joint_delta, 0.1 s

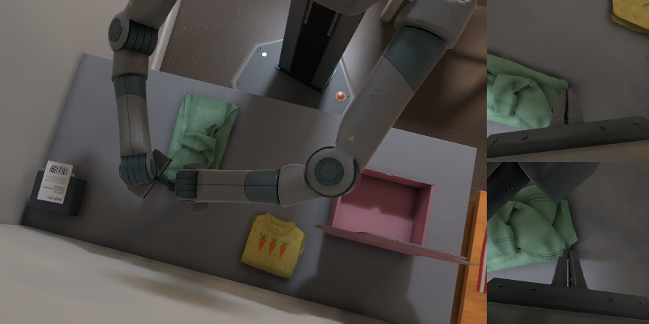R joints 49 18 -56 69 49 -95 -47, 663 -161 21, -7 -1 -100, 99 -8 -7, 4. L joints 72 4 -105 63 -95 68 -167, 632 -33 22, -7 -2 -100, 75 66 -7, 3. Torso joints 840. Base. Camera 692 144 1245, -16 -9 -98, -51 86 0

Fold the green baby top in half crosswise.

R504515508548510467521502 L521514504548503516529497 B500500500
